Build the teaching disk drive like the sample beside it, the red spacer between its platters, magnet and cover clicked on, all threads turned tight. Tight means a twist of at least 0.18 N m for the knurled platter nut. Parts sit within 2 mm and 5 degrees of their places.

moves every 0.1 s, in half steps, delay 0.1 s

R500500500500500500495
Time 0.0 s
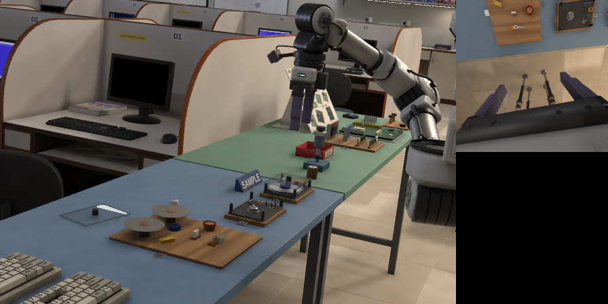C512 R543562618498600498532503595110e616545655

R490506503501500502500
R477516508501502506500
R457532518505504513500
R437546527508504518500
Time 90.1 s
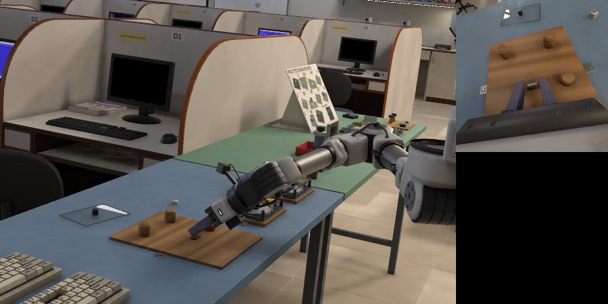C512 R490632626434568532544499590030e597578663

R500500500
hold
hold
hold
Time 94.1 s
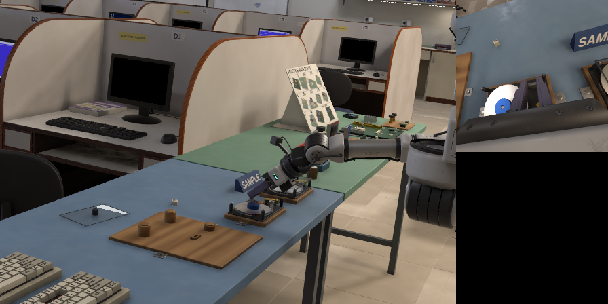C512 R526628695435568533544499590019e650576654

R500508500
hold
hold
hold
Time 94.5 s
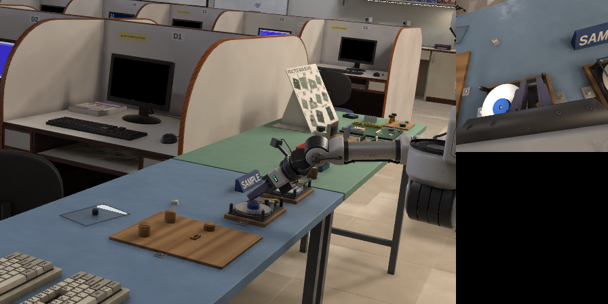C512 R526629695435568533544499590019e650577654

R500502500500500500510
R500502500500500500505
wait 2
R500500500
hold
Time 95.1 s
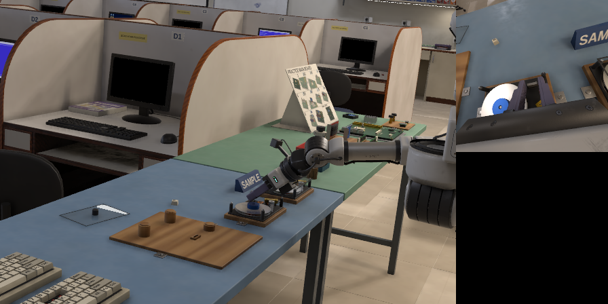C512 R526629695435568533544499590024e650577654

hold
hold
R500482500
R497462499500500500506
R479446491500502500500e481460504
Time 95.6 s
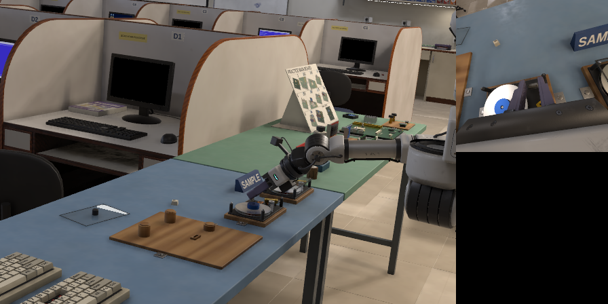C512 R526625695435568533544499590024e650575654

R458442483500504500500
R431462473498506501500
R412486467498510501500
R403498463501512502500
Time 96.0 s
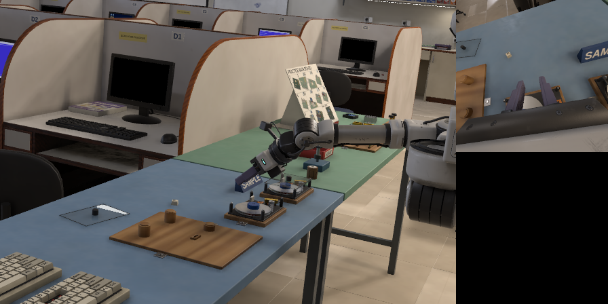C512 R512617690436568535549500587030e638569658

R404500461503512501500
R404500461501510502500
R405500462500510500500
R405500462500512500500
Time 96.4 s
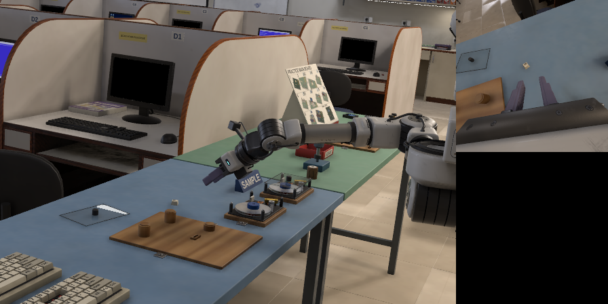C512 R491617682439568541555500583030e616570663

R404498461501512502500
R405500460501510502500e392500493
R406500461501510502500e392494484
R405498462501512502500e390502478
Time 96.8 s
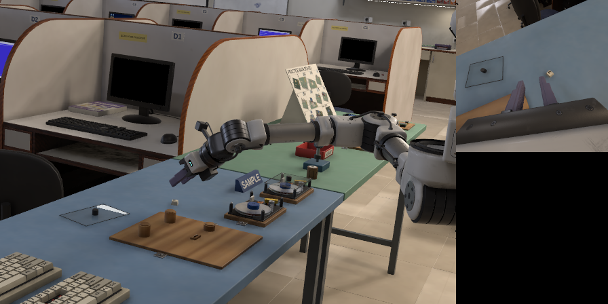C512 R470617674442567546562500578030e592570661

R405498462500512500500e391508470
R406500461500510500500e393504462
R406500461501510502500
R405498462501510502500
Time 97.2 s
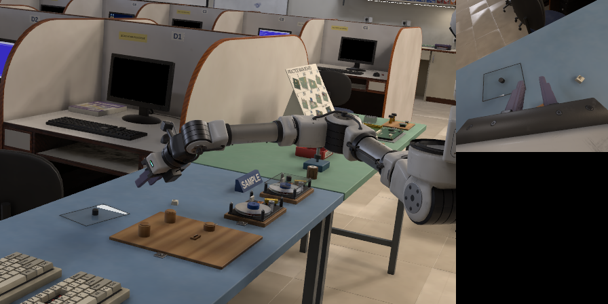C512 R449617666446567551569500573030e568572653

R406502461501510502500
R410510464501510502500
R419522468500510500500
R446536478
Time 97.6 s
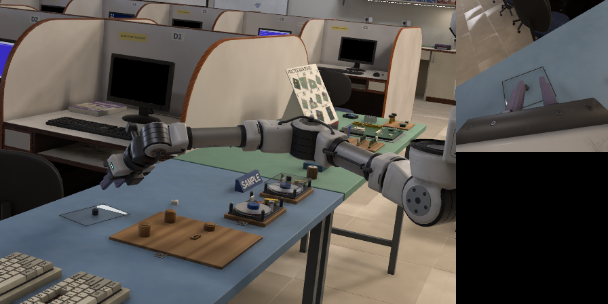C512 R429619658450567555574500567030e547575639

R473540490
R493532500
R498520501
R501510502
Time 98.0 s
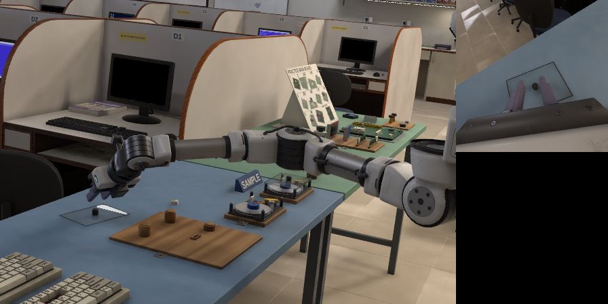C512 R426626657451567556575500567030e544579636

hold
hold
hold
R498514504
R495526507502500499500
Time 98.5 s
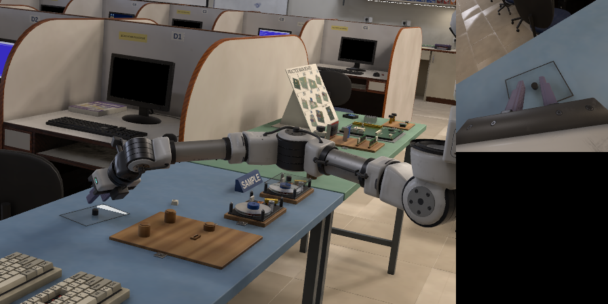C512 R426627657450567556574500567030e544580636

R493532508
R495530507
R499522505
R500516500
